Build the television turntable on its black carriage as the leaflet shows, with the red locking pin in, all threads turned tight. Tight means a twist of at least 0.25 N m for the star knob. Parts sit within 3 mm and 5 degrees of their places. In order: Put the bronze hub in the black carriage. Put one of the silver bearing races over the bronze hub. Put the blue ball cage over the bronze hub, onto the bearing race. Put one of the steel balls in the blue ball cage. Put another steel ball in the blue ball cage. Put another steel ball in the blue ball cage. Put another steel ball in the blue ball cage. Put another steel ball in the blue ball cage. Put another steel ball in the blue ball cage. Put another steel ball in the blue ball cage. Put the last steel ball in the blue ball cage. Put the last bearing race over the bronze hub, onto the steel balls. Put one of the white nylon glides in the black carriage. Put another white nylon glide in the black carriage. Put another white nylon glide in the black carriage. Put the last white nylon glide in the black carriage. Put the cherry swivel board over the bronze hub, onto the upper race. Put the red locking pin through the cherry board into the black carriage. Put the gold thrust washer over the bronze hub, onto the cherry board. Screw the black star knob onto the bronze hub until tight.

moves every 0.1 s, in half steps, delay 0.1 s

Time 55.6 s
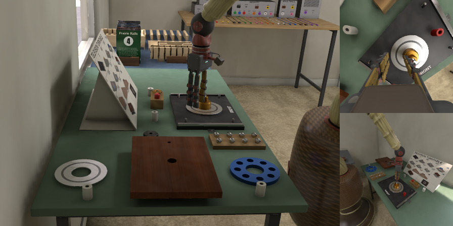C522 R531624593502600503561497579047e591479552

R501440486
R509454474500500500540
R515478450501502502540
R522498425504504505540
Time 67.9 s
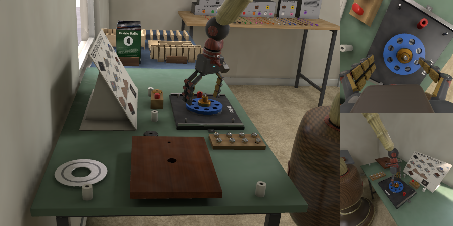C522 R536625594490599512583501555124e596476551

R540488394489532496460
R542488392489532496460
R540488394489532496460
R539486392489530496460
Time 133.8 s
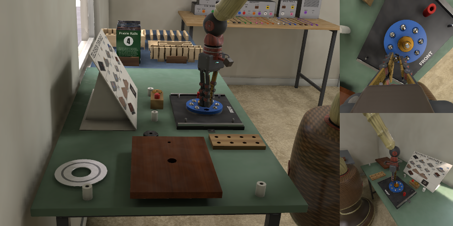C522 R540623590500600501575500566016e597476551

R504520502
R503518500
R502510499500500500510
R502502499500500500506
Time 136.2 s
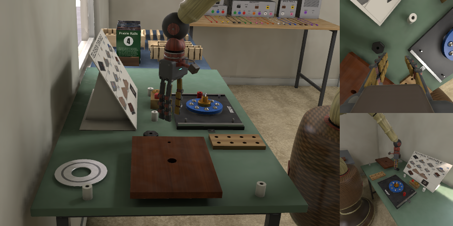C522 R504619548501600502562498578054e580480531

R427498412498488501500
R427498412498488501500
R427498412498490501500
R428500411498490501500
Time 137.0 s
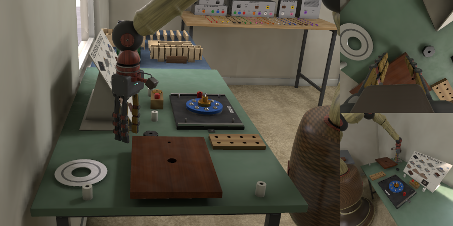C522 R473620510502600503549496587054e560495513

R428500414498488501500
R428498414498488501500
R428500411498490501500
R428500414500490503500
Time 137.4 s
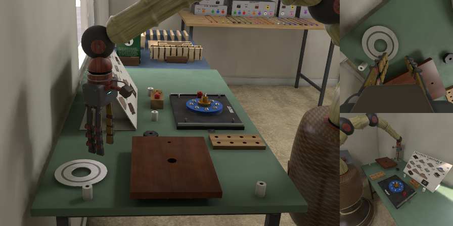C522 R457620491502600503542496591054e550508504

R437504425500490503500
R451510437498490501500
R471524464
R488532484
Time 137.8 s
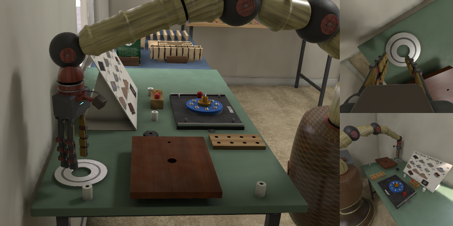C522 R443622475502600504535496594054e542527495

R499522498
hold
hold
hold
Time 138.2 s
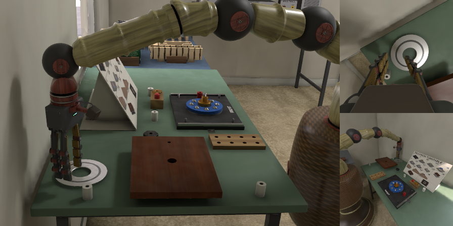C522 R441627472502600503534496594054e540533494

R504498502
hold
R505496503
R507496505
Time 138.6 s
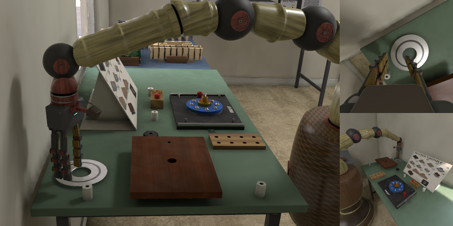C522 R441627472502600503534496594054e540533494

hold
hold
R504496502
hold
R503506503
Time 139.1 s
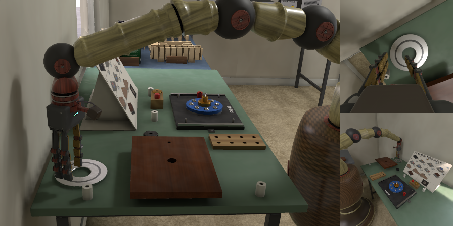C522 R441627473502600503534496594054e540532494

R501526504
R501540504
R503536503
R504520502
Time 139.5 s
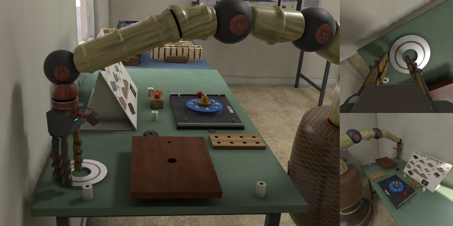C522 R440632473502600503534496594054e539536494

R504504502
hold
hold
R504498502501500502482
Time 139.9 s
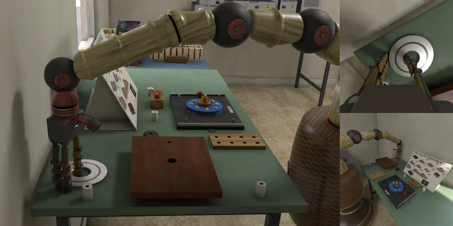C522 R440636473502600503534497594054e539537494

hold
hold
hold
R504498502500500500500
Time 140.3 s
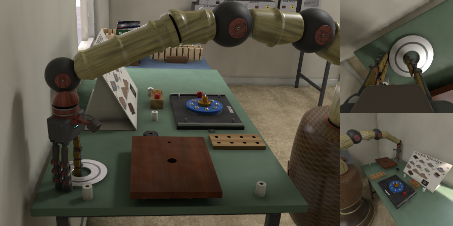C522 R440636473501600503534496594054e539537494

hold
hold
R505498503
hold
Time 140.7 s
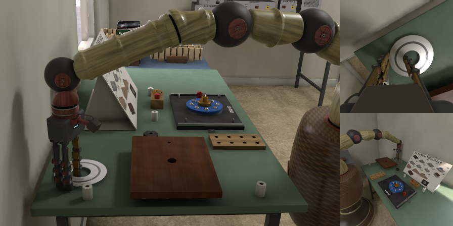C522 R440635473501600503534497594045e539537494

hold
hold
hold
R507472505
R509444508
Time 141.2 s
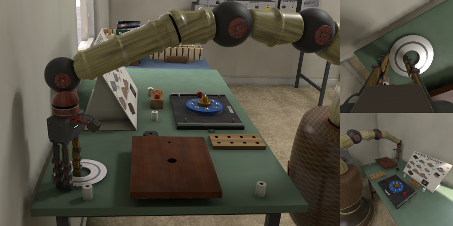C522 R440635473501600503534496594044e539537494

R518416521
R535412541
R552432563
R564456580
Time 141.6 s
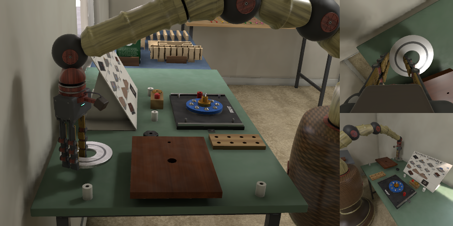C522 R445621479500600503534497594044e543523497

R572478589
R570484590
R571486592
R574488592
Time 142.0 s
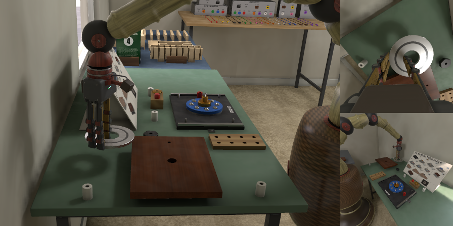C522 R459617497500600503534497594044e553504506

R574486592
R573486590
R571486592
R573488590
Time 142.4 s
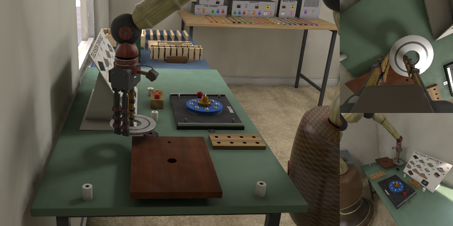C522 R474616516500600503534498594044e563492515

R574488592
R573486590
R571486592
R571486592
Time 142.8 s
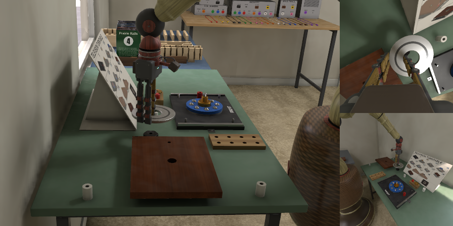C522 R489614535500600502534498594044e573484524

R574488592
R574488592
R571486592
R571488592504500499500
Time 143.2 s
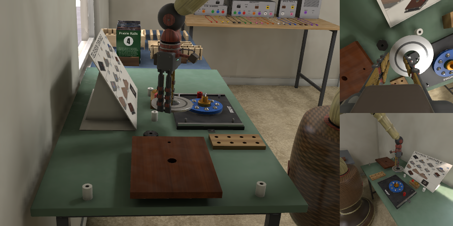C522 R504613554500600502534498594044e582478532

R571488592
R573488590
R574486592
R574488592
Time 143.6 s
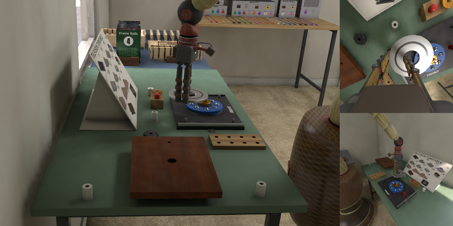C522 R519611573500600503534497594044e592474539

R567488587
R560492578
R543502556
R525514532
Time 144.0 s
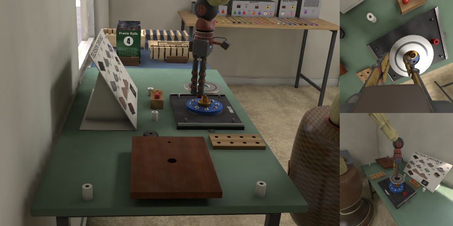C522 R533610590500600503534497594044e599472546

R510512512
hold
hold
hold
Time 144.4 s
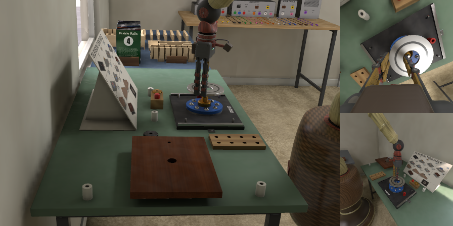C522 R534613593501600503534496594044e599473548

hold
R502496499
R500496497
R499496496
hold
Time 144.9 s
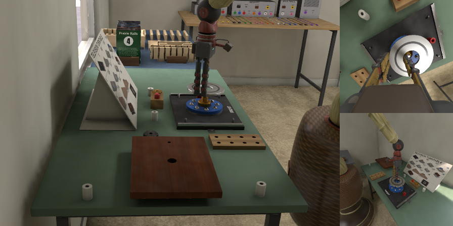C522 R534613592501600504534496594044e599473548

hold
hold
R500512494
R501530492
R502542493
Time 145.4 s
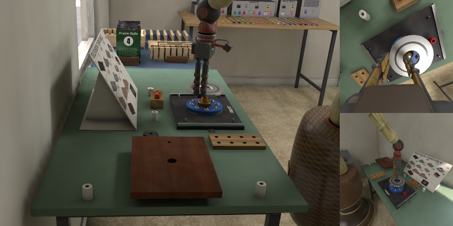C522 R534614592501600504534496594044e598473548

R502540499
R503532500
R504520502
hold
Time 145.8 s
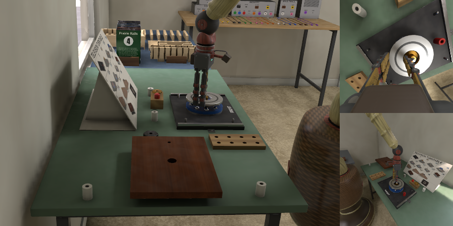C522 R534623591501600503534496594044e594477550

R503498500
hold
hold
R502498499500500500510
R500498497500500500504
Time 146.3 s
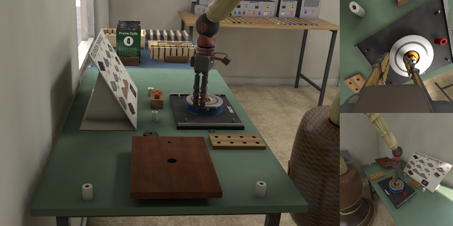C522 R534624592501600504534496594044e593478551

hold
hold
hold
hold
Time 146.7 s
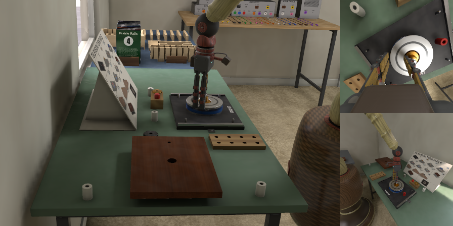C522 R534624591501600504534496594048e593478551

hold
R502472496
R501450492
R501438486
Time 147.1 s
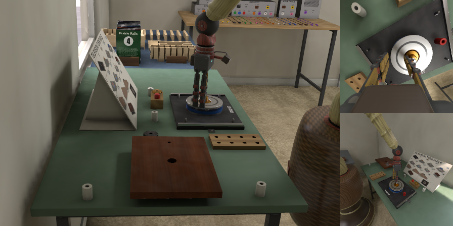C522 R534621591501600504534496594048e594477550

R506450476500500500490
R512470453
R518490429
R525502407
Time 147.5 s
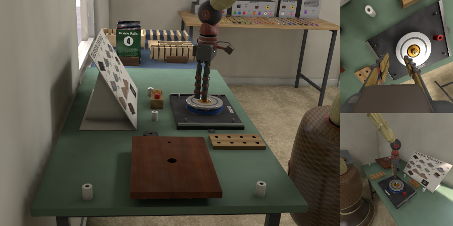C522 R535613584501600504534496594048e600472545

R526504396497498500500
R528502391
R528502391
R528504391
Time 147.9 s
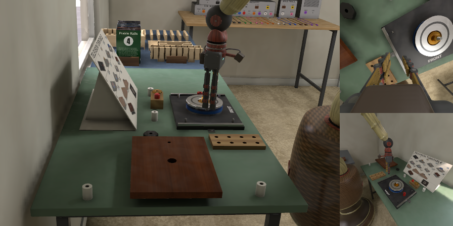C522 R540614562501600504533496594038e605469535

R528504394496498501500
R528504394
R529504393
R528502391
